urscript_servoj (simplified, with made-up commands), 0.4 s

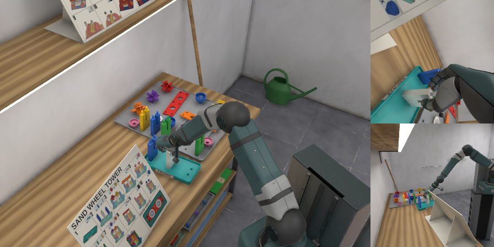R joints 90 47 97 -6 -35, 58 -643 120, -34 -17 -92, 46 -89 0, 33, tips 15 23 124, 21 71 126, 4 71 125. Torso joints 674. Base. Camera 688 377 1332, -43 -62 -66, -83 55 3
servoj([1.5628, 0.8162, 1.6912, -0.1017, -0.6023])
rq_move(167)
set_thumb([0.015, 0.023, 0.124])
set_index([0.021, 0.071, 0.126])
set_middle([0.004, 0.071, 0.125])
set_torso([0.674])
set_base([0.000, 0.000, 0.0000])

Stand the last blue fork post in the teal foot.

servoj([1.5707, 0.6794, 1.6896, 0.0391, -0.5134])
set_thumb([0.015, 0.022, 0.124])
set_base([0.000, 0.000, 0.0002])
